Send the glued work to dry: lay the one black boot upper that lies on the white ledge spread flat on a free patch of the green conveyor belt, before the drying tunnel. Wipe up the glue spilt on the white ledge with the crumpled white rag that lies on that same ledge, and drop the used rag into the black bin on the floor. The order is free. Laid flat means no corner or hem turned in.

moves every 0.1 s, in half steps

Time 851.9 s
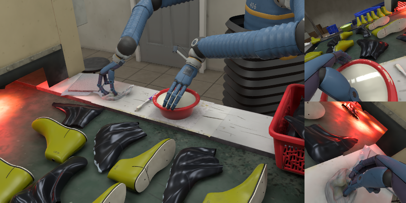C529 R438672584501598482402505518028t514520644i523563642m506563642r491532570e492594707 L507659538461591509533505594116t515550622i523365625m506365625r489364620e606574462

R538508504m501506503
R534508526
R522510540t500499500m500502502 L502508502
R498510540 Lt496495504r498503503
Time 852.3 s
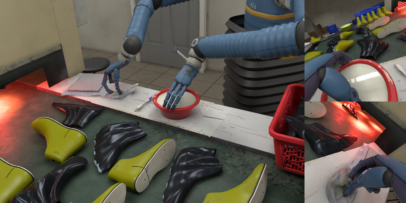C529 R443671586501598482402504518029t514520644i524563642m507566643r491532570e492594713 L508659538461591509533505594116t515550622i523365625m506365625r489365620e606574462

R477508529i500500501m500502502
R463508504
R463506480m500505503 L502508500
R480506460
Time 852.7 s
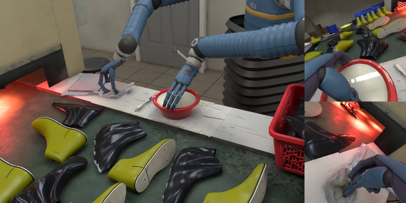C529 R437672589502598482402505518028t514519644i524563643m506561642r491532570e492594712 L508659538461591509533505594116t515550622i523365625m506365625r490364620e606574462

R501506456t501501500m500506503 Lt497495504
R527506468
R542506490i499500500m500506503
R542508517m500504503 L502508502
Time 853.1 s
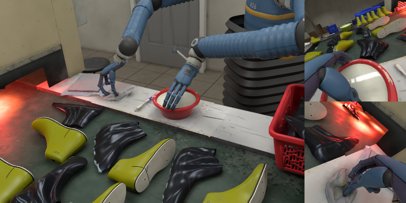C529 R440671583501598482402504518029t515520644i524563643m506565642r491532570e492594707 L508659538461591509533505594116t515550622i523365625m506365625r490364620e606574462

R534508530i499500499
R526508502m500502503 Lt498495504r498503502
R522508461e503520458
R522508435t499500500m500502502
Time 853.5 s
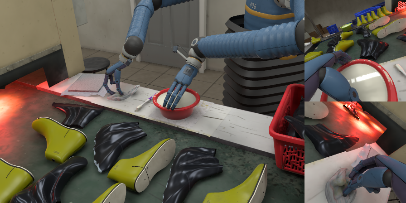C529 R445671582501598482402504518029t515520644i523563642m506564643r491532570e492595707 L508659538461591509533505594116t515549622i523365625m506365625r489364620e606574462

R521508430i501499500 L502508498
R521508430m500503502
R520508436 L502508502
R514506460
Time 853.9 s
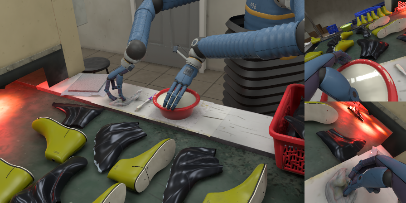C529 R448672570501598482402505518028t514520644i524563642m506563642r491532570e493596694 L508659538461591509533505594116t516550622i523365625m506365625r490364620e606574462

hold
Rt501500500
hold
hold
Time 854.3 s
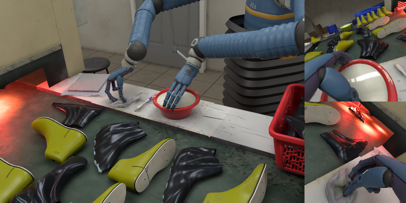C529 R449672566501598482402505518028t515520644i524562642m506563642r491532570e493596693 L508659538461591509533505594116t515550622i523365625m506365625r489364620e606574462

hold
hold
Ri500501500m501504503 Lt497496504
hold
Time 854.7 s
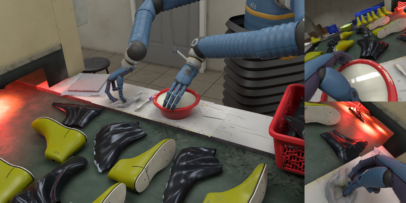C529 R449672566501598482402505518028t515520644i524563642m506563642r491532570e493596692 L508659538461591509533505594116t515550622i523365625m506365625r490364620e606574462

hold
Lr498503501
Rt499499500
Ri500500501
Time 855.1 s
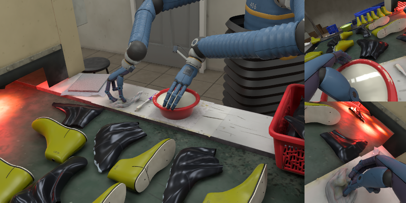C529 R449672566501598482402505518028t515520644i524563642m507563642r491532570e493596693 L508659538461591509533505594116t516549622i523365625m506365625r489364620e606574462

hold
Lr498504503
Lt496496503
Ri499500500m500504504
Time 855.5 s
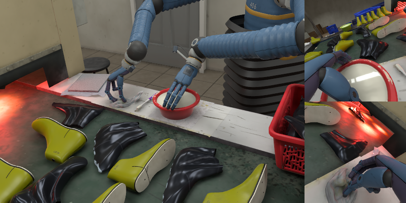C529 R449672566501598482402505518029t515519644i524563643m507563642r491532570e493596693 L508659538461591509533505594116t515549622i523365625m506365625r489364620e606574462

hold
Rt500501500 Lt497496503
hold
Rm500505503
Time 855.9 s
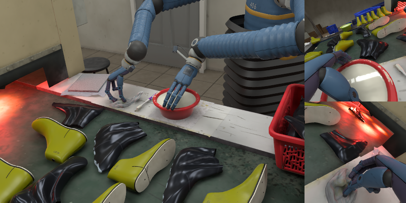C529 R449671566501598482402504518028t515520644i523563643m506562643r491532570e493596693 L507659538461591509533505594116t515550622i523365625m506365625r489364620e606574462

Ri501499499
Lr498503503
Rm500505502 Lt498496503
hold
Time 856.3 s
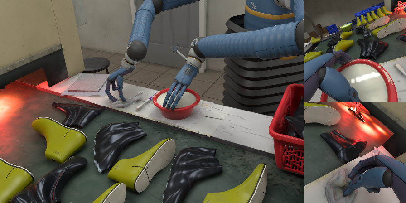C529 R449671566501598482402504518027t515520644i524562642m506563642r491532570e493596692 L507659538461591509533505594116t515550622i523365625m506365625r490364620e606574462

Ri500501500
hold
hold
hold
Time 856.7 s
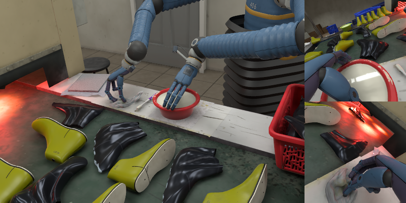C529 R449672566501598482402505518028t515520644i524563642m506563642r491532570e493596692 L508659538461591509533505594116t515550622i523365625m506365625r489364621e606574462

hold
hold
Rt501499500 Lr498504502
hold
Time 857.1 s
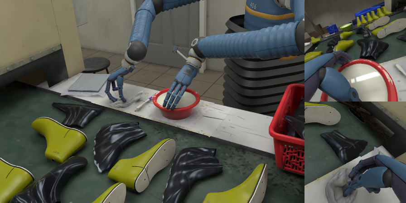C529 R449672566501598482402505518028t515520644i524563642m506563642r491532570e493596692 L508659538461591509533505594116t515550622i523365625m506365625r489364621e606574462

hold
Lr498503502
hold
Rm501505503
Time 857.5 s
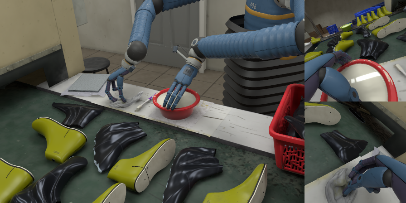C529 R449672566501598482402505518028t515520644i524563642m506563642r491532570e493596692 L508659538461591509533505594116t515550622i523365625m506365625r489364620e606574462

Rt499500500
R501506504t499502500i500499501m500500502
R500502512t499505500i500496501m500496501
R499500522t500505500m500495500
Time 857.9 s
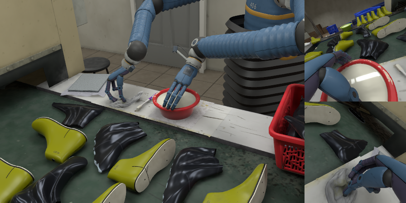C529 R449672567501598482402505518027t515520644i524562642m507562642r491532570e493596693 L508659538461591509533505594116t515550622i523365625m506365625r489364620e606574462

R498500528t500505500i500494500m500495500
R495498530t500505500i500494500m500495500
R495498530t500505500i500494500 Lr498503502
R496498528i499493499m500495500
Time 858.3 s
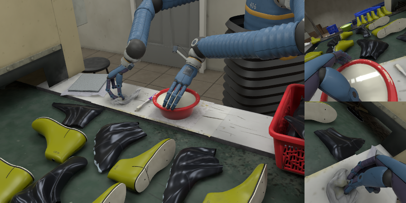C529 R448672573502598482402505518014t515526644i524555643m507554642r491532570e492595699 L507659538461591509533505594116t515550622i523365625m506365625r489364620e606574462

R496498526t500505499i499493499m500495500
R496498528i499493499m500495500 L502508500
R496498528t500505500i500494500m500495500
R496498528t501500500i500493499m500495500
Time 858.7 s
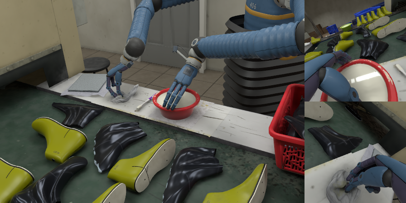C529 R447672578502598482402505518006t514529644i524551643m507550642r491532570e492595704 L508659538461591509533505594116t515550622i523365625m506365625r489364620e606574462

R496500528i499498499m500495500
R495500530m500494500
R499500534t500503500i498495498m500499499
R497500532t500508500i498492497m499498498r500500498
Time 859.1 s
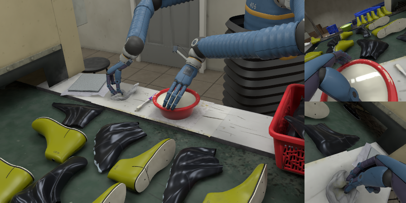C529 R446672584502598482402505518005t515527644i524550643m507544642r491532570e492594710 L507659538461591509533505594116t515550622i523365625m506365625r489364620e606574462

R484500510t500514500i498490497m499497497r500500496
R478500482t501516499i498490496m499495497
R485500469r500500496
R500500472r500501496
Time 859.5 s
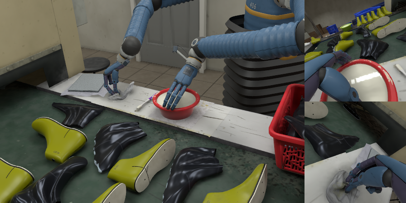C529 R442672583502598482402505518001t514529644i525547643m506544641r491532566e492594707 L507659538461591509533505594116t515550622i523365625m506365625r489364620e606574462

R518500491i497491496m500495497
R527500510t502515499m500494497r500501497
R520500525r500501497 Lt497496504
R510500528r500501497 L502508502
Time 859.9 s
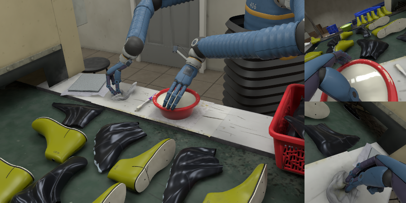C529 R445672582502598482402505518001t514529644i525547643m506544641r491533562e492594709 L508659538461591509533505594116t515550622i523365625m506365625r489365620e606574462

R495500517r500501497
R486500502r500501497
R484500487r500501498 Lt497496503
R489500480r500502499
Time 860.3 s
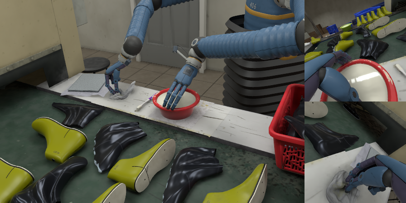C529 R444672585502598482402505518001t514529644i525547643m506544641r491535558e492594709 L508659538461591509533505594116t515549622i523365625m506365625r489364620e606574462

R501500484
R511500494
R517500507
R516500517
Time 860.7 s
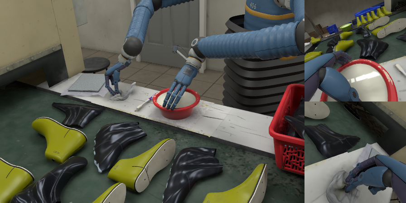C529 R444672582502598482402505518001t514529644i525547643m506544641r491536558e492594708 L507659538461591509533505594116t515550622i523365625m506365625r489364620e606574462

R507500521
R498500516 Lt497496503r498502502
R488500502
R485500490
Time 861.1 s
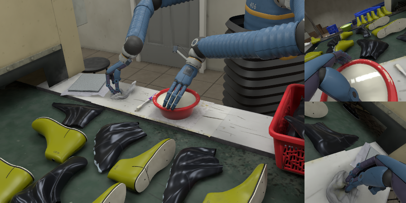C529 R444672585502598482402505518001t514529644i525547643m506544641r491536558e492594710 L508659538461591509533505594116t515550622i523365625m506365625r489364620e606574462

R491500480
R501498482
R516498501 Lr498503502
R529494521
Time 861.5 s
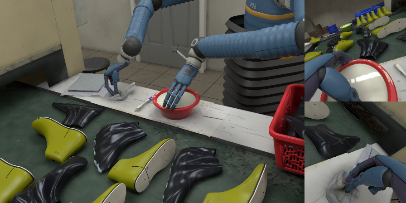C529 R444672582502598482402505518001t514529644i525547643m506544642r491536558e492594707 L507659538461591509533505594116t515550622i523365625m506365625r489364620e606574462

R533486532498500502500
R531472533495498503500
R528446529491496507500
R524422526487494508500e503482557
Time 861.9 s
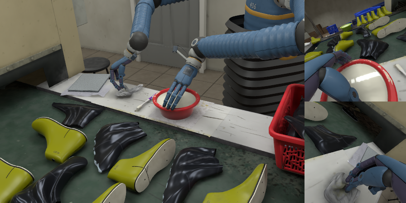C529 R450666588499598478401503517001t514530644i525547643m506544642r491536558e492592717 L507659538461591509533505594116t515550622i523365625m506365625r489364620e606574462

R523412524484494510500
R521416523484494510500
R515434519489496508500
R510454514493496505500
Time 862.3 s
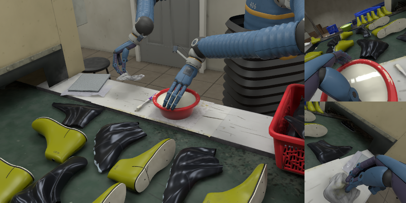C529 R454649592493595468401497513001t514530644i525547643m506544642r491536558e493587729 L508659538461591509533505594116t515550622i523365625m506365625r489364620e606574462

R505476507495498503500
hold
hold
hold
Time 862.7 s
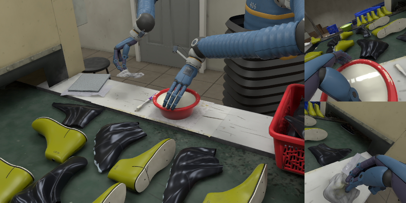C529 R454647593492594466401496512001t514530644i525547643m506544642r491536558e493586731 L507659538461591509533505594116t515550622i523365625m506365625r489364620e606574462

hold
hold
hold
hold
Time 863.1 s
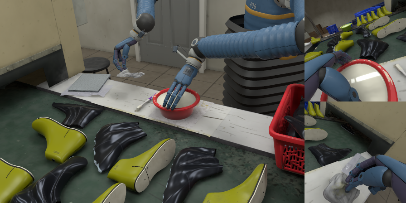C529 R454647593492594466401496512001t514530644i525547643m506544642r491536558e493586731 L507659538461591509533505594116t515550622i523365625m506365625r489364620e606574462

hold
hold
hold
hold
